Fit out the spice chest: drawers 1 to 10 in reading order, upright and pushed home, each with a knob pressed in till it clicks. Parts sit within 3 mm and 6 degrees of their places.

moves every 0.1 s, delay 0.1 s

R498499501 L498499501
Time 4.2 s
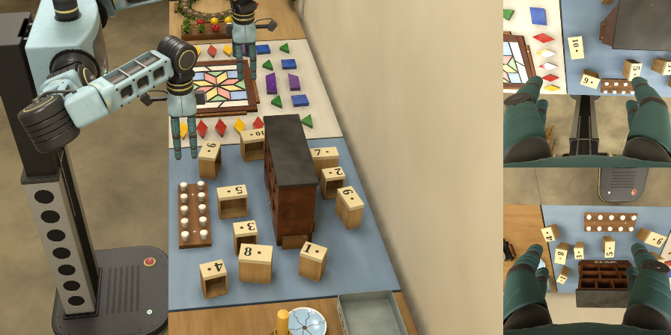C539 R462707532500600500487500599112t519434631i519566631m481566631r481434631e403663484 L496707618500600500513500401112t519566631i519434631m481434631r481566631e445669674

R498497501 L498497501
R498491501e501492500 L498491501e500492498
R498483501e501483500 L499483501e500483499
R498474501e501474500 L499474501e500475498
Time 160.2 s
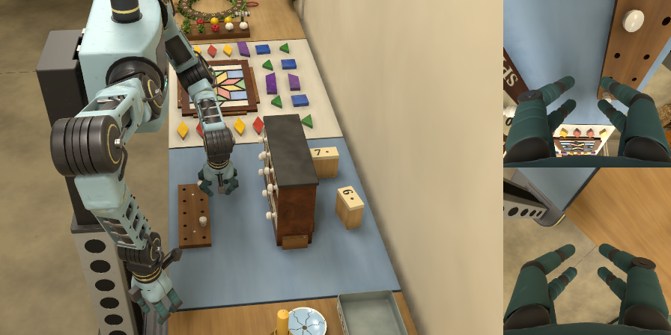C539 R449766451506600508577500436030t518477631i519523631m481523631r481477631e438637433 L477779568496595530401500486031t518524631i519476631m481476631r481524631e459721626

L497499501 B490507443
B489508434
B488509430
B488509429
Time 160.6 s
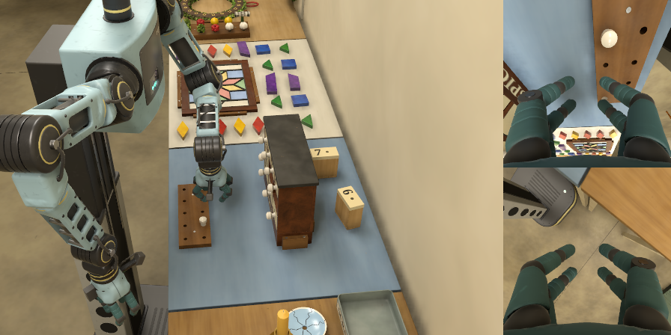C539 R425766451508599506565500424030t518477631i519523631m481523631r481477631e413636434 L473779560501595530400500504031t518524631i519476631m481476631r481524631e466721621

B489509433
B490508440
B492507451
B494505464
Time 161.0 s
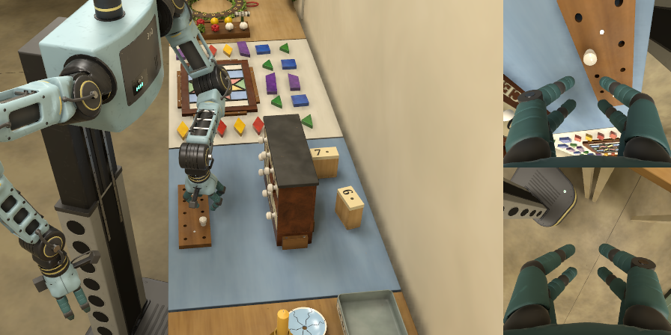C539 R400766455509599505549500413030t518477631i519523631m481523631r481477631e385637441 L469779553507595529403500523031t518524631i519476631m481476631r481524631e473721614

B497502479
hold
hold
hold
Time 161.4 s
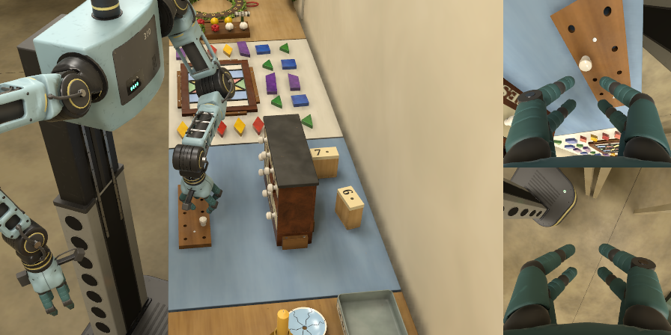C539 R394766457509599504544500410030t518477631i519523631m481523631r481477631e374637445 L467779551508595529404500528031t518524631i519476631m481476631r481524631e476721611

hold
hold
hold
hold
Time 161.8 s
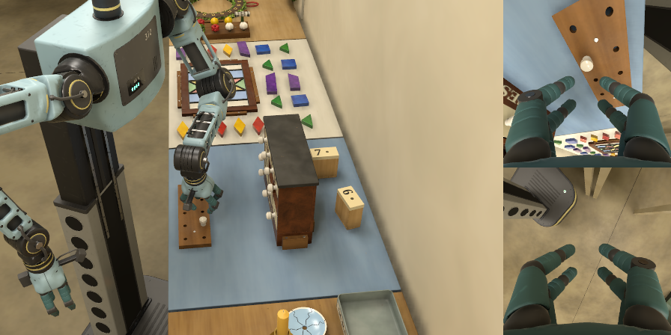C539 R394766457509600504544500410030t518477631i519523631m481523631r481477631e375637445 L468779551508595529404500528031t518524631i519476631m481476631r481524631e476721611

hold
hold
L501507502
L502513503
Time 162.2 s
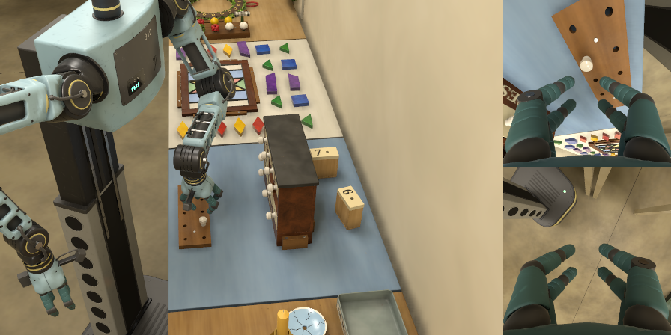C539 R394766456509600504544500410030t518477631i519523631m481523631r481477631e375637445 L467779551508595529404500528031t518524631i519476631m481476631r481524631e476721611

L501519503
L500521502
L499519501
L500516501t500494500i500506500m500505500r500495500
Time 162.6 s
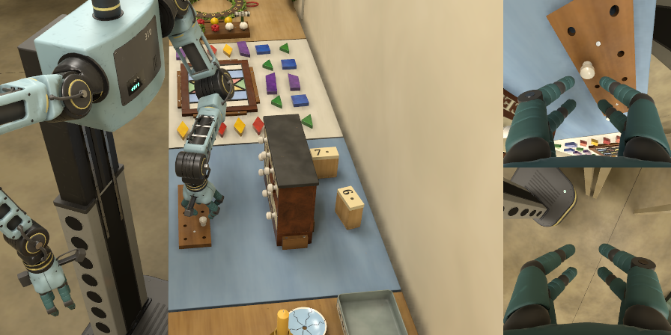C539 R394766457509600504544500410030t518477631i519523631m481523631r481477631e375637445 L468786552508595529404500528031t518524631i519476631m481476631r481524631e475721611

L500510501m500510500
Lt500494500i500506500m500504500r500495500
L500502501t500495500i500506500m500505500r500495500
Lm500503500r500495500
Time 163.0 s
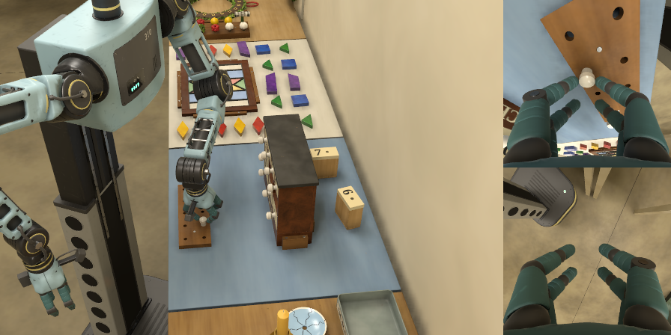C539 R394766457509600504544500410030t518477631i519523631m481523631r481477631e375637445 L468789552508595529404500528019t518517631i519482631m481483631r481519631e474722610

Lt500494498i500509497m500508498r500492498
Lt500485493i500523489m500521490r500479490
Lt500479489i500531482m500527484r500473484
Lt500484492i500526487m500517491r500484491
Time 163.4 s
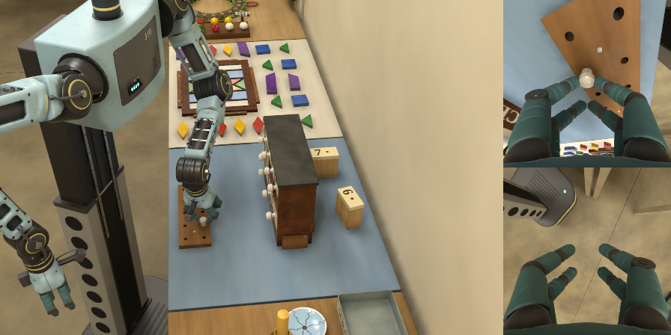C539 R394766457509599504544500410030t518477631i519523631m481523631r481477631e375637445 L468789552508595529404500528014t518515631i519484631m481494627r481506627e474722610

Lt500487494i500523489m500510495r500490495
Li500521490m500509496r500492496
L500494501i500522489m500510495r500491495
L500488502i500523488m500511494r500490494
L500480502t500486494
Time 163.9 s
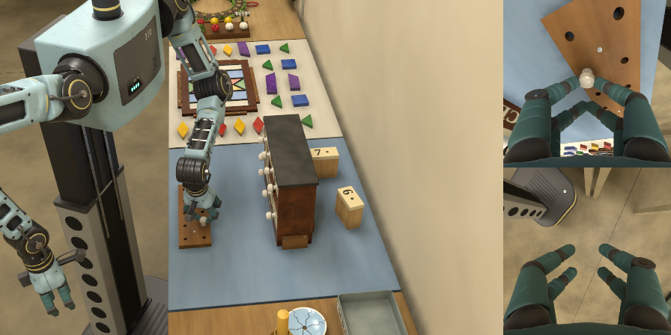C539 R394766457509599504544500410030t518477631i519523631m481523631r481477631e375637445 L468789552508595529404500528014t518515630i519484631m481494627r481506627e474722610

L501474502499502500500t500485494i500524488m500512494r500489494
L506467501497510500500t500484493i500525487m500513492r500488493
L514460502494521499500r500487493e524488513
L525452503491530498500e533480522
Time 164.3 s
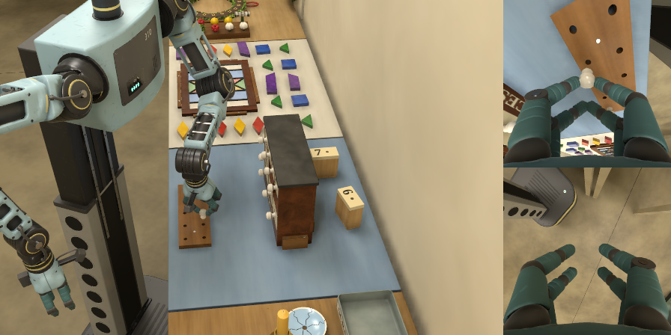C539 R394766457509599504544500410030t518477631i519523631m481523631r481477631e375637445 L469781552509596527405500531014t518515630i519484631m481495627r481506627e476721612

L534445504487535497500e538473530
L541441504485536496500e538467536
L546440503484534494500e535463540
L549441503484531493500e530459542
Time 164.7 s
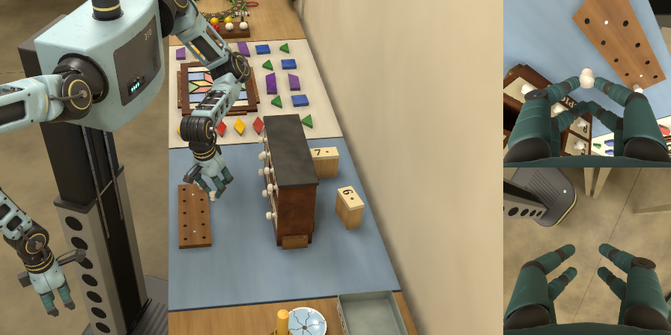C539 R394766457509599504544500410030t518477631i519523631m481523631r481477631e375637445 L479763552519598507423510563014t518515630i519484631m481495626r481506627e488713622

L552443502484529492500
L555446502485526492500
L559450501486523492500
L562454501487519492500i500526487m500513493
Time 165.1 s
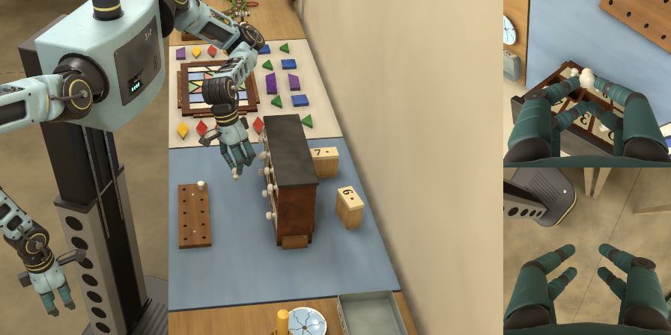C539 R394766457509599504544500410030t518477631i519523631m481523631r481477631e375637445 L497743552525595481451529582014t518515630i519484631m481495626r481506627e497699637

L565460501489516492500
L569467501491514493500
L572476501494512493500
L575487501498510494500
